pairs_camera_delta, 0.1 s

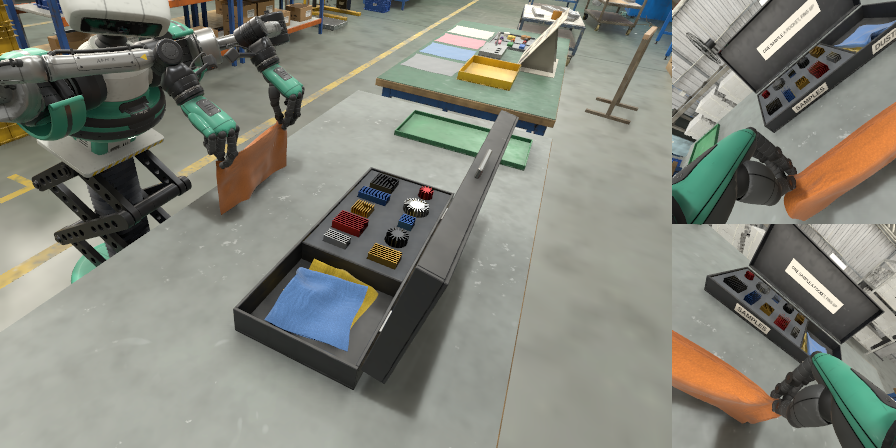R -238 -135 899, -7 80 59, 89 32 -32, 0, tips 16 40 125, 25 51 126, 6 49 125, -10 43 56, -22 42 51. L -130 -257 1076, -8 80 60, -89 -32 31, 0, tips 16 -39 125, 24 -51 126, 6 -47 125, -10 -43 56, -22 -41 51. Base. Camera 588, 8 -80 -60

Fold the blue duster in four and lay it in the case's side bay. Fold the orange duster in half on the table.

R: position x=+17 y=+17 z=+2 rotation rx=+2.0 ry=-2.1 rz=+3.0 grip=+1 thumb thumb_x=+3 thumb_y=+36 thumb_z=-19 index index_x=-8 index_y=-19 index_z=-9 middle middle_x=-2 middle_y=-15 middle_z=-9 ring ring_x=+0 ring_y=+0 ring_z=+1 little little_x=+1 little_y=-1 little_z=+1 | L: position x=+15 y=+17 z=+2 rotation rx=+2.0 ry=-2.1 rz=+3.0 thumb thumb_x=+3 thumb_y=-36 thumb_z=-19 index index_x=-5 index_y=+17 index_z=-8 middle middle_x=-2 middle_y=+16 middle_z=-10 ring ring_x=-1 ring_y=+0 ring_z=+0 little little_x=+1 little_y=+1 little_z=+1 | base forward=+0 left=+0 turn_left=+0.0
